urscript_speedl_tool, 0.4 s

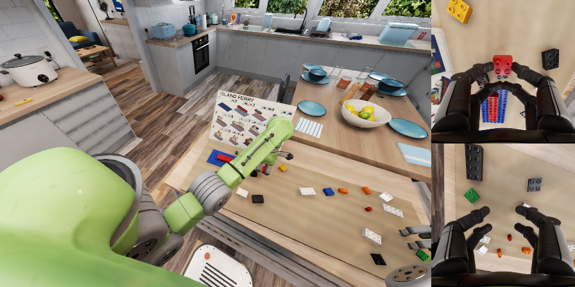R 665 567 72, 0 100 0, -100 0 10, 43, tips 18 -30 147, 18 29 147, -18 29 147, -18 -30 147. L 218 582 361, 2 100 0, -35 1 -94, 26, tips 19 20 147, 18 -22 147, -18 -6 142, -18 6 142. Base. Camera 675, 0 75 66, 100 0 0

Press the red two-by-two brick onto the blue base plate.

speedl(in_tool([0.000, 0.000, 0.000, 0.00, 0.00, 0.00]), a=5) # right
rq_move(167) # right
set_thumb([0.000, 0.000, 0.000]) # right
set_index([0.000, 0.000, 0.000]) # right
set_middle([0.000, 0.000, 0.000]) # right
set_ring([0.000, 0.000, 0.000]) # right
speedl(in_tool([-0.237, -0.033, -0.002, 0.01, 0.00, 0.05]), a=5) # left
rq_move(233) # left
set_thumb([0.000, 0.000, 0.000]) # left
set_index([0.000, -0.002, 0.000]) # left
set_middle([0.000, 0.000, 0.000]) # left
set_ring([0.000, 0.000, 0.000]) # left
set_base([0.000, 0.000, 0.000])
